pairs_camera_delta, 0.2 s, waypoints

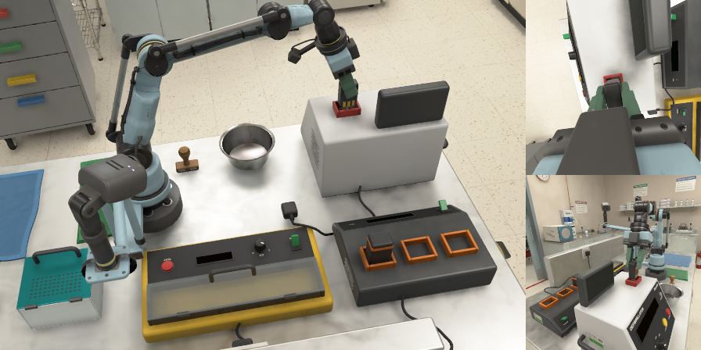R 199 -205 1260, 38 60 70, 17 70 -69, 30. Camera 1046, -5 -69 -72

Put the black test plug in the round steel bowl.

position x=+0 y=-7 z=-7 rotation rx=+0.0 ry=+0.2 rz=+0.1 grip=-30
